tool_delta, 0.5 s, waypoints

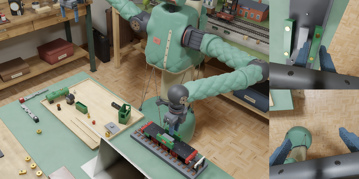R -406 717 1724, 0 100 0, -79 0 61, 110. L 185 926 929, 1 100 0, 70 0 72, 25. Base. Camera 1047, 0 60 80, 100 -1 0

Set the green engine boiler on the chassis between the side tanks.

R500501500 L597477456500500477500 B500500500
